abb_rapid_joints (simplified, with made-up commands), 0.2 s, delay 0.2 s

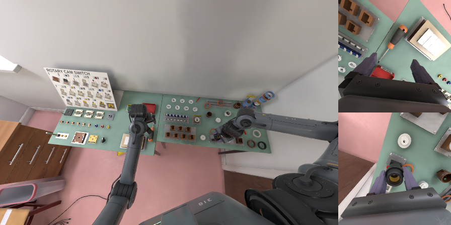R joints 23 81 -65 125 -59 -30 -153, 241 -370 67, 0 0 -100, 99 13 0, 45. L joints 15 -4 -29 96 11 -111 19, 461 46 126, 0 0 -100, 0 100 0, 94. Torso joints 592. Base. Camera 215 -19 821, 37 -13 -92, -33 -94 0
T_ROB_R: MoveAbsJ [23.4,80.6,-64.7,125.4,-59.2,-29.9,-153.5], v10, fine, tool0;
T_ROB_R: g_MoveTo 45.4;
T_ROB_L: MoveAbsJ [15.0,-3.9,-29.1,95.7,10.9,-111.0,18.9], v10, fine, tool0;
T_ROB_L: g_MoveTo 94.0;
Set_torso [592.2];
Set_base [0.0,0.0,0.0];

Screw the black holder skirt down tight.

T_ROB_R: MoveAbsJ [21.4,80.4,-62.4,125.3,-59.8,-30.1,-103.1], v50, fine, tool0;
T_ROB_R: g_MoveTo 36.0;
Set_base [0.0,-0.1,0.0];
